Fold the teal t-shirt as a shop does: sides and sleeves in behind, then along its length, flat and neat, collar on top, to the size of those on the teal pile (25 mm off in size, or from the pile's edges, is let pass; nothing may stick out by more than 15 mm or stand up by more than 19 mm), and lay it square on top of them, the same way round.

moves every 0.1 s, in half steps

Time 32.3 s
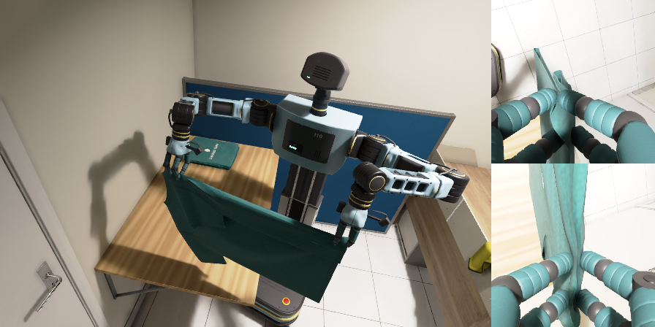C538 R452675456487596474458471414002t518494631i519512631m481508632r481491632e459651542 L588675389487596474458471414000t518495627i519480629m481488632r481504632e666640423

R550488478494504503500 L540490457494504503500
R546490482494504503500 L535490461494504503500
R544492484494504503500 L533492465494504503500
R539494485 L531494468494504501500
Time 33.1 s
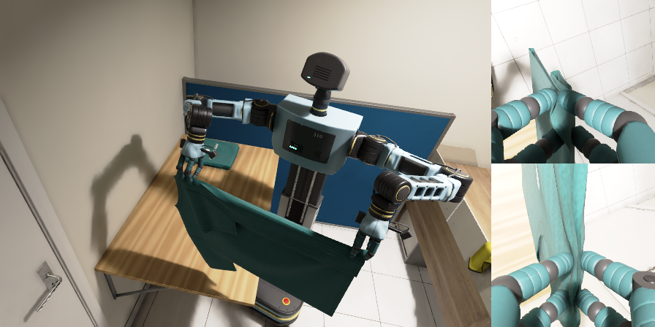C538 R464673450483594470456466417002t518494631i519512631m481508632r481491632e459651536 L596674378484594470456466417000t518495627i519480629m481488632r481504632e672642426

R502498504
hold
hold
hold
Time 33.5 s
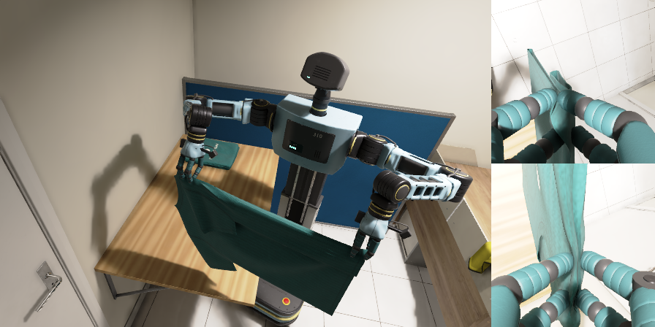C538 R464673450484594470456466417002t518494631i519512631m481508632r481491632e459651536 L596674379484594470456466417000t518495627i519480629m481488632r481504632e673642426

L502498502
hold
hold
L500498504
B501501495
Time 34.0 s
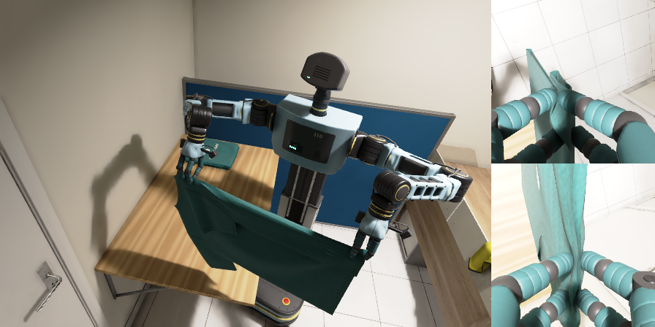C538 R464673450484594470456466417002t518494631i519512631m481508632r481491632e459651536 L596674379484594470456466417000t518495627i519480629m481488632r481504632e673642426

B501502488
L502498502 B502503479
B503505471
B505506462
